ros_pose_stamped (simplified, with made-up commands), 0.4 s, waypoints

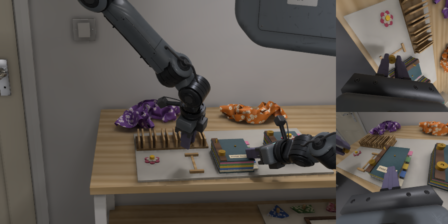R 359 244 68, 40 82 -41, 90 -44 0, 0. L 264 411 108, 35 24 -91, 94 -6 34, 20. Base. Camera -919 -149 731, 82 43 -38, 47 -88 1
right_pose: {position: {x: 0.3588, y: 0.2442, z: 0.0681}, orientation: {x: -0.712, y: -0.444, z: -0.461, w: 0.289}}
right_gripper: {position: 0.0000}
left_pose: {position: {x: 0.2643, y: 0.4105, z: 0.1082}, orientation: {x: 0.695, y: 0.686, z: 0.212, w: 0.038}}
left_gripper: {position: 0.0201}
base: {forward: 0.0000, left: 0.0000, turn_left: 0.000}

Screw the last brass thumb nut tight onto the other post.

right_pose: {position: {x: 0.3580, y: 0.2420, z: 0.0632}, orientation: {x: -0.715, y: -0.447, z: -0.456, w: 0.285}}
left_pose: {position: {x: 0.2987, y: 0.3997, z: 0.1075}, orientation: {x: 0.411, y: 0.900, z: 0.125, w: 0.075}}
left_gripper: {position: 0.0000}
base: {forward: 0.0000, left: 0.0002, turn_left: 0.000}
